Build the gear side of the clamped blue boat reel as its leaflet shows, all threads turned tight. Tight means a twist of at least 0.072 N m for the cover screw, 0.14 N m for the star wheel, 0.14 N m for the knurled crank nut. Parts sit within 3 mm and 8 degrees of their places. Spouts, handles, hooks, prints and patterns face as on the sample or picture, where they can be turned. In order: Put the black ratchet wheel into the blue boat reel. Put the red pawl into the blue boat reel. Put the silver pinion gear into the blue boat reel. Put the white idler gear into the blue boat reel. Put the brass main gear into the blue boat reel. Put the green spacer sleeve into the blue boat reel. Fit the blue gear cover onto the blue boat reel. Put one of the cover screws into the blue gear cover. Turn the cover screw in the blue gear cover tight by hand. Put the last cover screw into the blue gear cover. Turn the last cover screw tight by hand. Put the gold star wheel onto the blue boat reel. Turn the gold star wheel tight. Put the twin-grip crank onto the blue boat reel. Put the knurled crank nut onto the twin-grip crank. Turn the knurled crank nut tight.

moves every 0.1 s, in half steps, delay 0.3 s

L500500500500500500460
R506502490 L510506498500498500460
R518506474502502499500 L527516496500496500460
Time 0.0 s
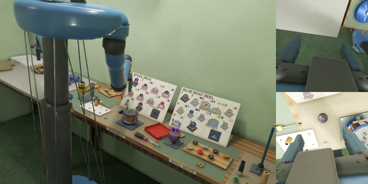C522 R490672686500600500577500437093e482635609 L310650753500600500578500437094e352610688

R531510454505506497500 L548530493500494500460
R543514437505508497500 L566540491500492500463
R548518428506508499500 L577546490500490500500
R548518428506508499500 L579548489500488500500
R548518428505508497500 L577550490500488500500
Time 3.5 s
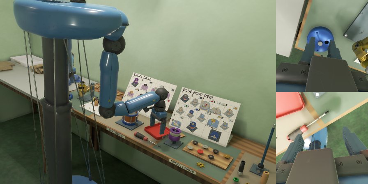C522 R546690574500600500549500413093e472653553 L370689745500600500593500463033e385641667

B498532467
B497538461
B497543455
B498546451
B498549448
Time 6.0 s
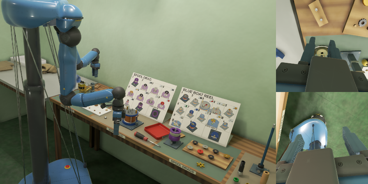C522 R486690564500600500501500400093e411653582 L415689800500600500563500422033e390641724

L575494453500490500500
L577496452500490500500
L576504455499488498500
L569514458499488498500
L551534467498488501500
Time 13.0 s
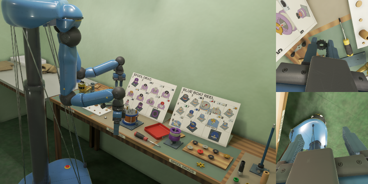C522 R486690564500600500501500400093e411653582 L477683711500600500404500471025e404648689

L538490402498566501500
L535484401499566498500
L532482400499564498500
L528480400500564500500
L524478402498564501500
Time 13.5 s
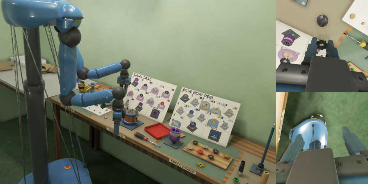C522 R486690564500600500501500400093e411653582 L489680681499600500408499540025e412645682

L524484402497564499500
L525490404499564498500
L523496405500562500500
L521500410500558500500
L516504431497544499500
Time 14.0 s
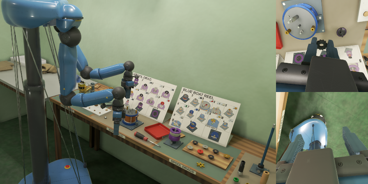C522 R486690564500600500501500400093e411653582 L496676653500600500449500586025e421640672

L512502455497530499500
L505500478
L500500496500504500500
hold
hold
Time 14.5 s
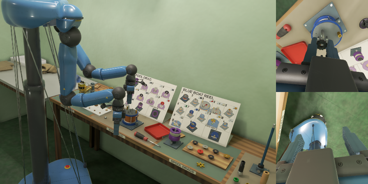C522 R486690564500600500501500400093e411653582 L501676634500600500489500599025e427634662

L497510504
L494520507
L496524506
L497522504
L498520501
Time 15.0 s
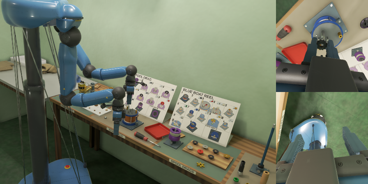C522 R486690564500600500501500400093e411653582 L500678635500600500490500599025e427634662

L500516500
hold
hold
hold
L500512500
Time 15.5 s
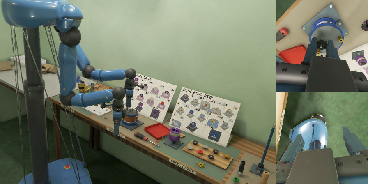C522 R486690564500600500501500400093e411653582 L500683635500600500490500599025e426636663

L500528500
L498536501
L498538501
L498536501
L498530501
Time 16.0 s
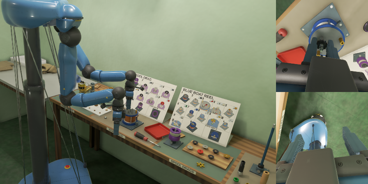C522 R486690564500600500501500400093e411653582 L500687635500600500490500599025e426636663

L498520501
L498514501500500500510
L498506501500500500507
hold
hold
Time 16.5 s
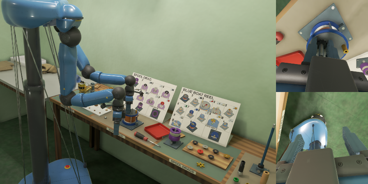C522 R486690564500600500501500400093e411653582 L500695635500600500490500599025e425636663

hold
hold
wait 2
L500480500
L500458500
L500442500
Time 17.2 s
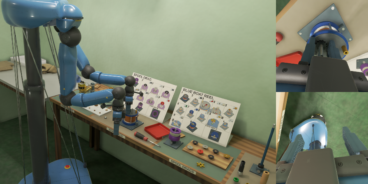C522 R486690564500600500501500400093e411653582 L500696635500600500490500599032e425636663

L500434500
L499434503500498500500
L494444512501494502485
L484468536501484502500
L476492560500474500500
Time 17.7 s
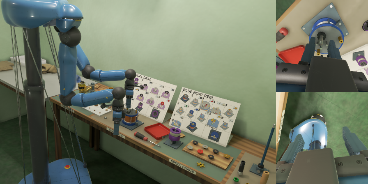C522 R486690564500600500501500400093e411653582 L500682635500600500490501599032e425636663

L466508578500466500500
L464514583500462500500
L472518567500468500500
L480516547501478502500
L486514540501482502500
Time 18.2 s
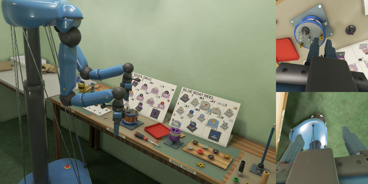C522 R486690564500600500501500400093e411653582 L494678650500600500468501595017e421640668

L487514542502480499500
L481514562502472499500
L477512586500464500500
L476510598500460500500
L477508602501458502500
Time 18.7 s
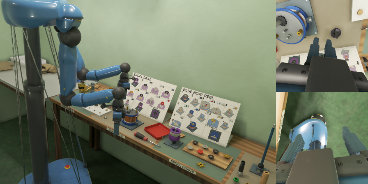C522 R486690564500600500501500400093e411653582 L489682664500600500447500585017e413645675

L479506601501458502500
L481504600500458500500
L481502600500458500500
L479502601503458501500
L479502601503460501500
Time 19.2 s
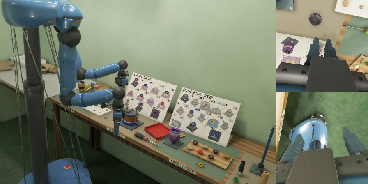C522 R486690564500600500501500400093e411653582 L483684692500600499418500557017e407647683

L481502600500460500500
L482500602500458500500
L479500601502458499500
L481502600503458501500
L481502600501458502500
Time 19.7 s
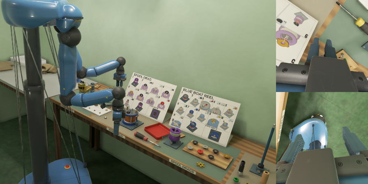C522 R486690564500600500501500400093e411653582 L478685720500600499402500521017e406647692

L479500601500460500500
L480500602502460499500
L482502602502458499500
L481504600501458502500
L481514595501456502500
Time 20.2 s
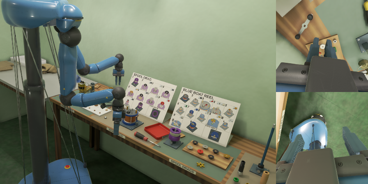C522 R486690564500600500501500400093e411653582 L473685748500600499402500481017e408644703

L483528586502454499500
L487550561502454499500
L492568539502456499500
L497578517502460499500
L499578503502466499500
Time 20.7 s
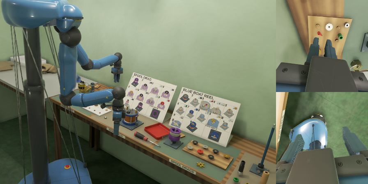C522 R486690564500600500501500400093e411653582 L468691774500600499419500441017e412637717

L501564497500474500500
L501544497500482500500
L502522499
L500506500502498499500
hold
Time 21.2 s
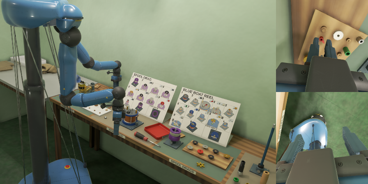C522 R486690564500600500501500400093e411653582 L467710778500600499442499418017e414634721

hold
L502506499500498500500
L502514499500496500500
L500514500500496500500
L498512501500496500500
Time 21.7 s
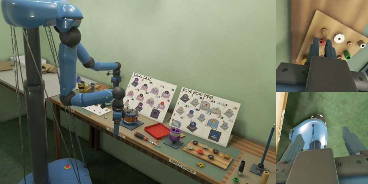C522 R486690564500600500501500400093e411653582 L467712778500600500444500417017e414634721

L500508500
hold
hold
L500500500500500500483
hold
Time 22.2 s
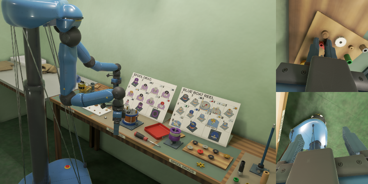C522 R486690564500600500501500400093e411653582 L468715778500600500447500415017e415633722

hold
hold
hold
hold
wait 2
L498484501
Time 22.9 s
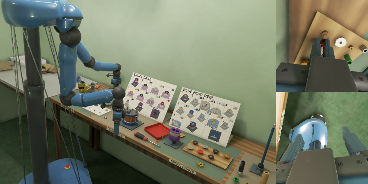C522 R486690564500600500501500400093e411653582 L468715778500600500447500415010e415633722

L498468501
L499450498
L499434498
L500428500
L500426500
L503424492
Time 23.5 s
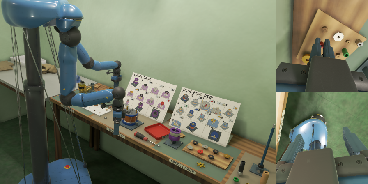C522 R486690564500600500501500400093e411653582 L467709778501600500447500415010e413635721

L508428479499498503500
L513446452499496503500
L519464424500496500500
L524482407500496500500
L526492401500494500500
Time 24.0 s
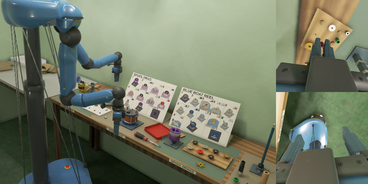C522 R486690564500600500501500400093e411653582 L469687774500600500448500415010e412636718

L528498400498494501500
L528500400498496501500
L528498400499496498500
L527498399499494498500
L527496399498494501500
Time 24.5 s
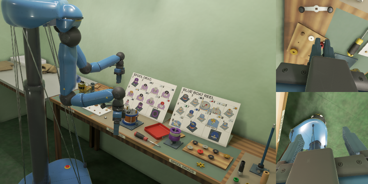C522 R486690564500600500501500400093e411653582 L475683748500600500452500412010e411642706

L528496400498494501500
L528496400500494500500
L528496400500496500500
L528494400497496499500
L529492402497494499500
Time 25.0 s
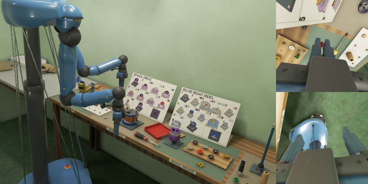C522 R486690564500600500501500400093e411653582 L483682720500600500457500410010e410645695

L529490402500494500500
L531490401500494500500
L532488400
L531486401497496499500
L531486401497494499500
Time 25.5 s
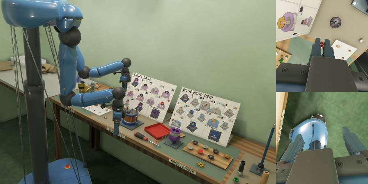C522 R486690564500600500501500400093e411653582 L490680692500600501462500408010e414644685

L531486403500494500500
L531486403500494500500
L531488401499494498500
L531490401499496498500
L531492403500496500500
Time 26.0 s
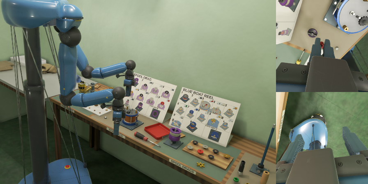C522 R486690564500600500501500400093e411653582 L499677664500600501467500406010e422640676

L529494411498494501500
L524500424
L515518453499498498500
L508536479
L501544493
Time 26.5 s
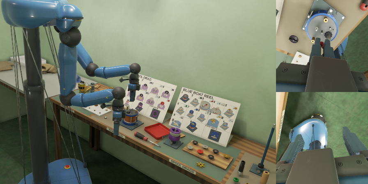C522 R486690564500600500501500400093e411653582 L507675638499600500471500404010e432631663

L500544500
L499542503
L500534500
L500520500
hold
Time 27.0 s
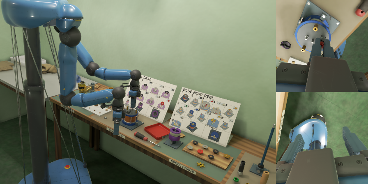C522 R486690564500600500501500400093e411653582 L508685633500600500472500404010e433629660

hold
hold
L498502501
L500506500500498500500
L500510500
L500510500500498500500
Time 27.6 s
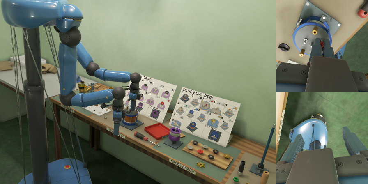C522 R486690564500600500501500400093e411653582 L508689633500600500472500404010e433629660

L498510501
L500510500
L500512500
L500512500
L498510501500500500510
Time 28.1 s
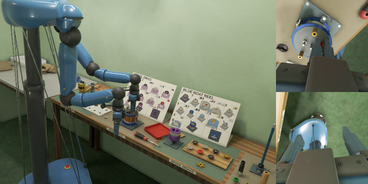C522 R486690564500600500501500400093e411653582 L508692633500600500473500404010e433629660

L498506501500500500506
hold
hold
L500500500
hold
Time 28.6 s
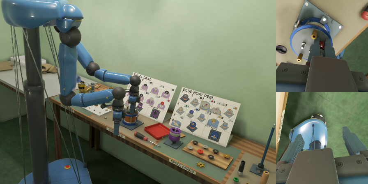C522 R486690564500600500501500400093e411653582 L508694633500600500474500404020e433629660

hold
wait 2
L500478500
L500456500
L500440500
L498434501
